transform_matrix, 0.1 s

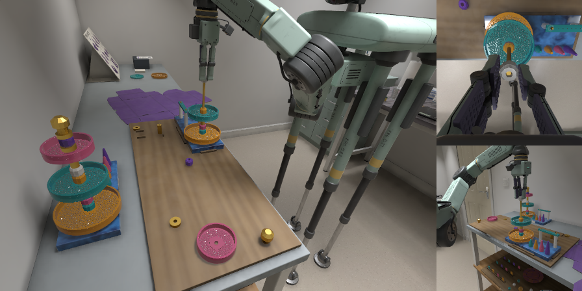R 600 -84 268, 0 0 -100, 1 -100 0, 23. Base. Camera 836 596 450, -35 -77 -53, -93 37 7
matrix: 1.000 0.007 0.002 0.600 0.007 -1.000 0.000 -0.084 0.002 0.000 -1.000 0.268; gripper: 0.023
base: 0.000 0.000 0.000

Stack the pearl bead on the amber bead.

matrix: 1.000 0.007 0.001 0.600 0.007 -1.000 -0.001 -0.084 0.001 0.001 -1.000 0.265; gripper: 0.012
